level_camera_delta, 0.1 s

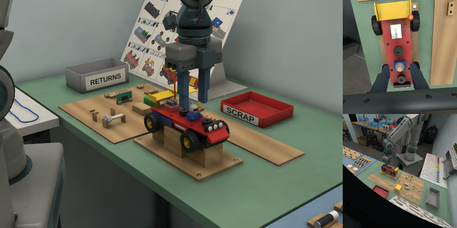R 42 350 905, 0 100 0, 79 1 62, 40. Base. Camera 476, 0 39 92, 100 1 0

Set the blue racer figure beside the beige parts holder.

R500517500500500500500 B500500500
